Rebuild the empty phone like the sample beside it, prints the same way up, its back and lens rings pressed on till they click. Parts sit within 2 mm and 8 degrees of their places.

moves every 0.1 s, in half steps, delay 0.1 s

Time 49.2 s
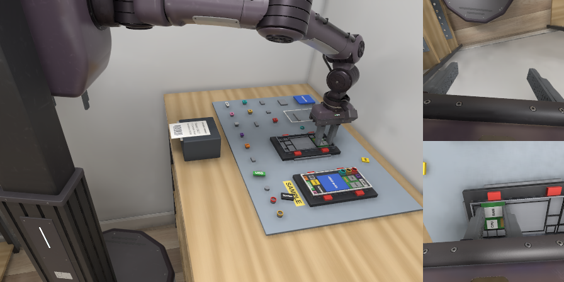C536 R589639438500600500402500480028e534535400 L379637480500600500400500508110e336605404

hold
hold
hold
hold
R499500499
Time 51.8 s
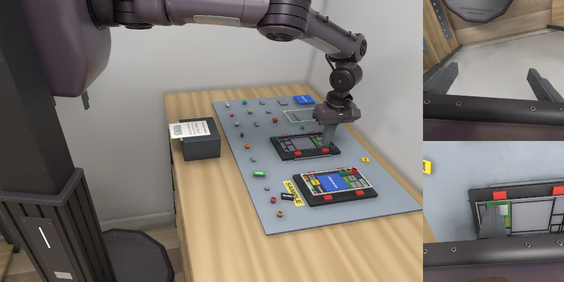C536 R591639438500600500402500479000e534536403 L379637480500600500400500508110e336605404

R499496499
R496490498501500499540
R487490495501500499540
R480494494500500500540
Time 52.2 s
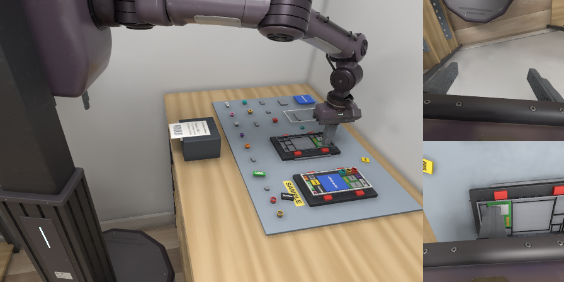C536 R591638438500600500402500479000e534535402 L379637480500600500400500509110e336605404

R486496497500500500540
R493498498500500500538
R497498500
hold
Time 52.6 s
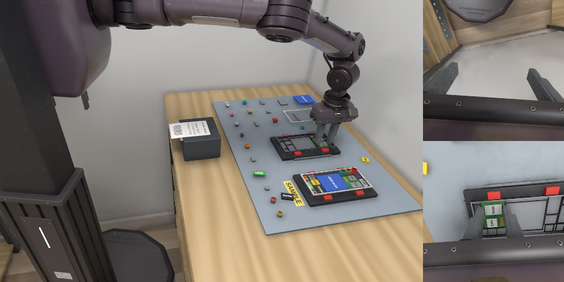C536 R589638437500600500402500479036e534535399 L379637480500600500400500508110e336605404

hold
hold
R507492493497490500486
R519488488493476498500
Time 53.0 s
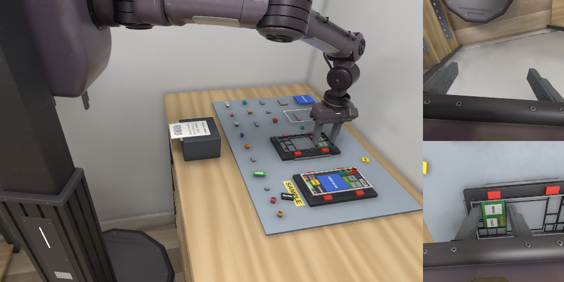C536 R589637437500600500402500478046e534535400 L379637480500600500400500508110e336605404

R532488484487462495500
R543492482485452492500
R551496475483444491500
R555498474484438488500
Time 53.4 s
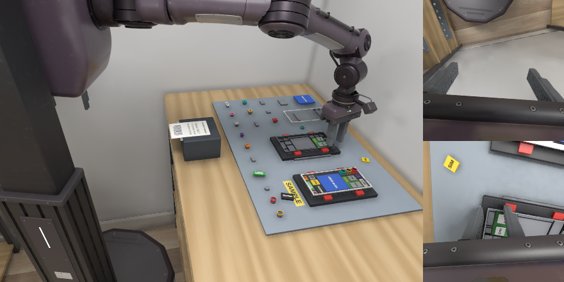C536 R598636434506599491414500449032e535535406 L379637480500600500400500508110e336605404

R555500474485436484500
R554502472487436482500
R497496497500500500500
hold
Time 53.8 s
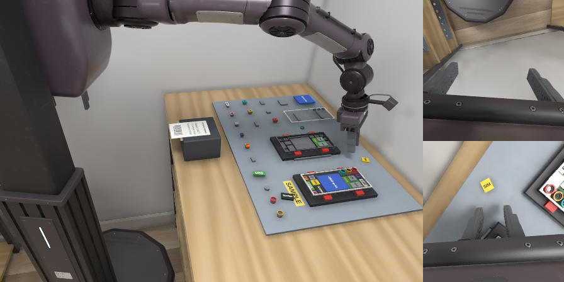C536 R609637428520597486442500418032e535535408 L379637480500600500400500509110e336605404

hold
hold
hold
R500498497501498499500
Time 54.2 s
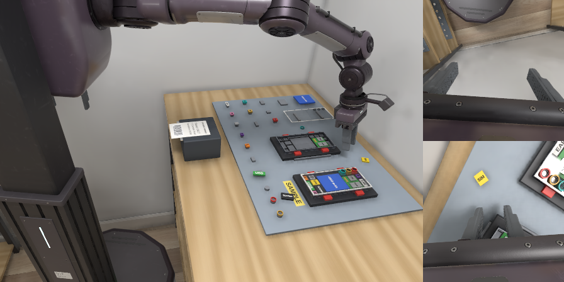C536 R606636430515598486433500426032e536535409 L379637480500600500400500508110e336605404

R513500491497482494500
R529502484492464488500
R539504480491454487500
R542506478492450486500
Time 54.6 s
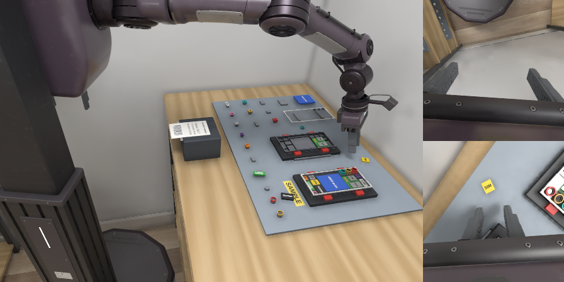C536 R610637429523596486448500415032e535534408 L379637480500600500400500509110e336605404

R538508479495456486500
R527508486498468489500
R516506491499480493500
R509506495499488496500
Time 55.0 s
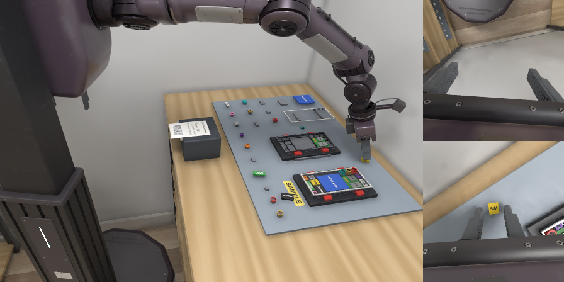C536 R618639425535593491475500403032e535533406 L379637480500600500400500509110e336605404

hold
hold
hold
R500504497
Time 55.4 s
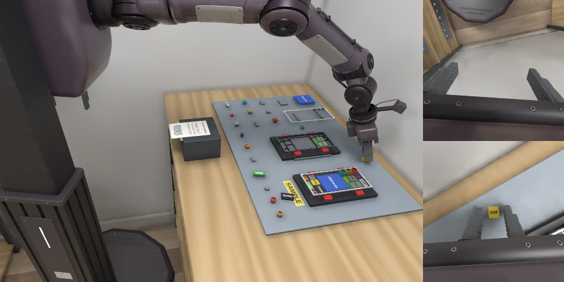C536 R619640425536593492478500402032e535533406 L379637480500600500400500508110e336605404

R503512497
R504512499
R503508500
hold
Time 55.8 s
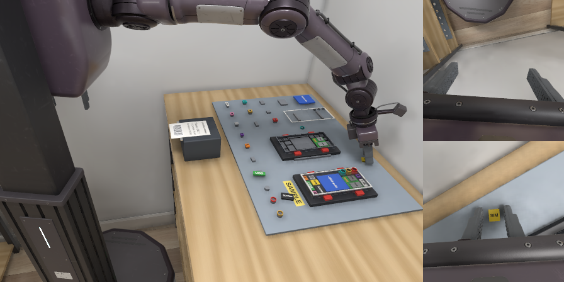C536 R620643425536593492478500402032e535535408 L379637480500600500400500508110e336605404

hold
R497496497500500497484
hold
hold
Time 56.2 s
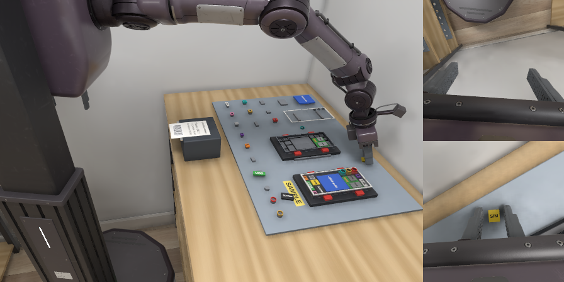C536 R620643424537592492478500402032e536535409 L379637480500600500400500508110e336605404

hold
hold
hold
R497488497
R494478500500498500500
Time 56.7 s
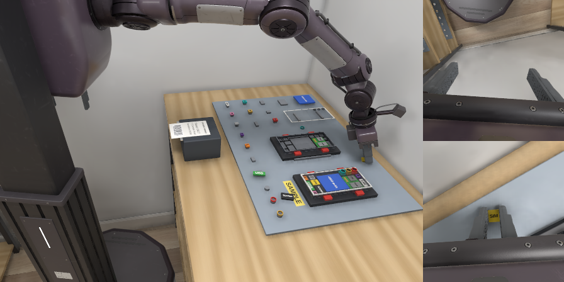C536 R620643425537592492478500402017e536535409 L379637480500600500400500508110e336605404

R479472503500496500500
R497496497500500500500
R509508495
hold
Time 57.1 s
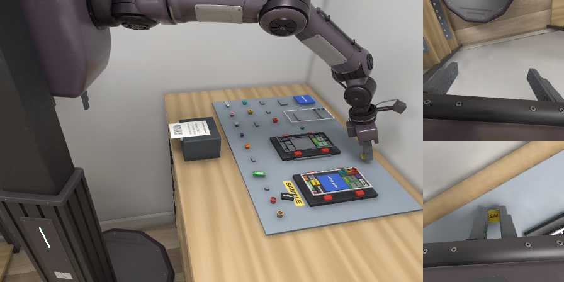C536 R620641424537592492479500402017e535533406 L379637480500600500400500508110e336605404

hold
hold
R494494497
R479482501500496500500
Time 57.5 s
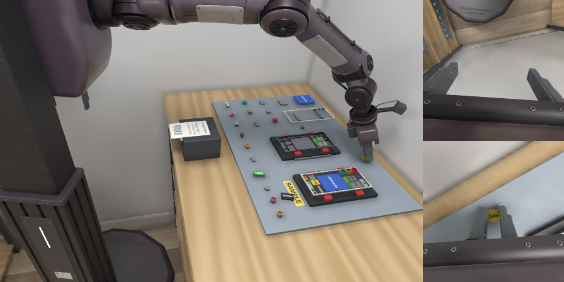C536 R620641425537593492479500402017e535534407 L379637480500600500400500508110e336605404

R460470507500492500500
R434468514500488500500
R414474522500482500500
R401480526500478500500
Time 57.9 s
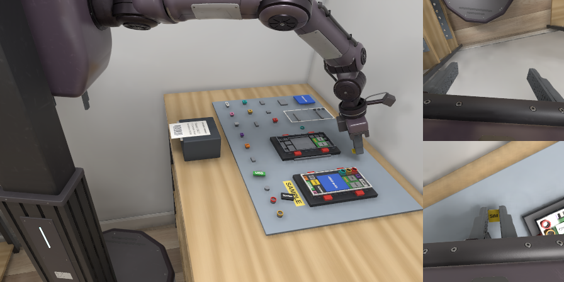C536 R609636427538592495486500401017e533528398 L379637480500600500400500508110e336605404

R394486527501478501500e472470446
R390490531501476501500e474476454
R393494531500476500500e477480464
R397500527500478500500e483484475
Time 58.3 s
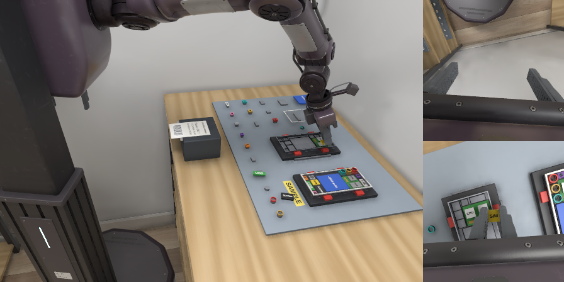C536 R586633434538592502504500400017e527521386 L379637480500600500400500508110e336605404

R406504524501480501500e488488484
R424508518500484503500e492494488
R444510513501488501500e497498497
R464512508500492500500
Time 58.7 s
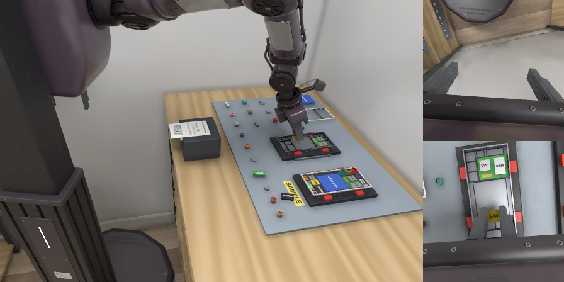C536 R569634438537593506517500401017e524518382 L379637480500600500400500508110e336605404

R479512503
R489514502500498500500
R494514500
R499508499
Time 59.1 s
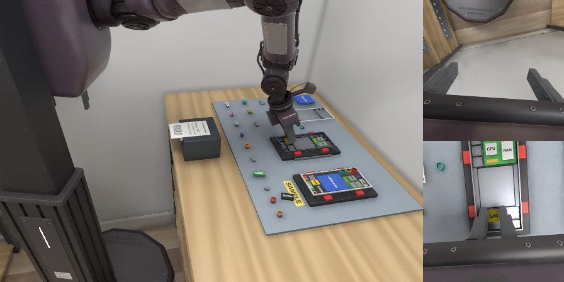C536 R564637440537593508521500402017e524519383 L379637480500600500400500509110e336605404

hold
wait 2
R499498499
R500500500
hold
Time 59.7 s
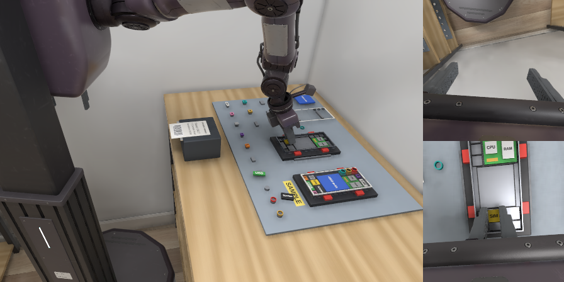C536 R564638440537593508521500402017e525519384 L379637480500600500400500508110e336605404

hold
hold
R497498500
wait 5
R499500499500500500513
hold
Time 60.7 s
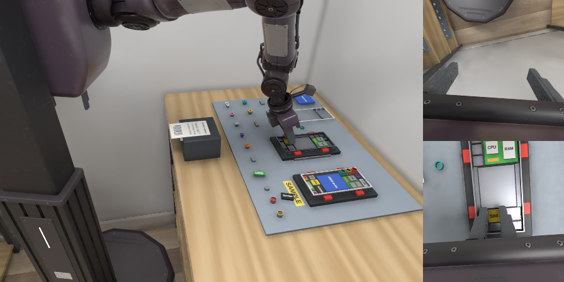C536 R564639440537593508521500402017e525519384 L379637480500600500400500508110e336605404

hold
hold
hold
hold
R497490500
